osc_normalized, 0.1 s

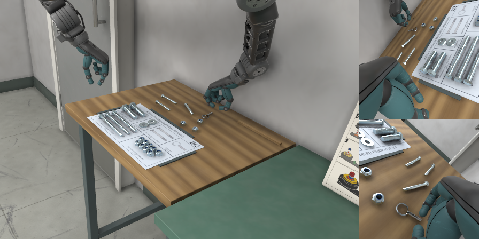R 503 -34 29, 0 0 -100, -28 96 0, 7, tips 17 31 106, 18 63 107, 6 43 74, -10 40 66. L 182 246 99, -8 5 -100, -84 54 10, 4, tips 15 -33 124, 16 -61 126, 6 -44 74, -10 -40 66. Base. Camera -296 -847 568, 55 70 -46, 80 -59 5

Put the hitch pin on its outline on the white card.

[-0.001, 0.005, -0.003, 0.000, 0.000, 0.000, 0.86, 0.000, 0.000, 0.000, 0.000, 0.000, 0.000, 0.000, 0.000, 0.000, 0.000, 0.000, 0.000, 0.000, 0.000, 0.000, 0.000, 0.000, 0.000, 0.91, 0.000, 0.000, 0.000, 0.000, 0.000, 0.000, 0.000, 0.000, 0.000, 0.000, 0.000, 0.000, 0.000, 0.000, 0.000]
